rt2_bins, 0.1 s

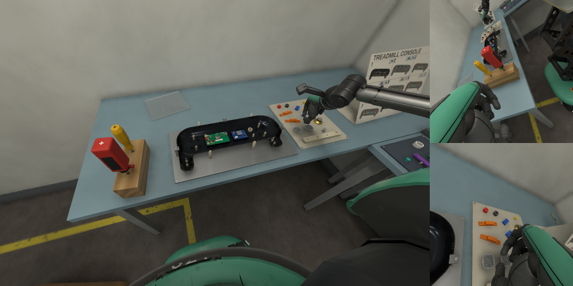R 466 -494 96, -1 -1 -100, 85 -53 0, 5, tips 17 32 106, 18 62 108, 7 43 74, -10 40 66, -22 39 59. L 342 460 223, -1 0 -100, -26 97 0, 16, tips 17 -25 107, 17 -68 108, 6 -43 74, -10 -41 66, -21 -39 59. Base. Head -15 47. Camera 117 -20 515, 59 -18 -79, -25 -97 2

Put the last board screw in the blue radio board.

0 124 110 128 128 127 129 241 128 128 128 128 128 128 128 128 128 128 128 128 128 128 128 128 128 128 128 128 128 214 128 128 128 128 128 128 128 128 128 128 128 128 128 128 128 128 128 128 128 128
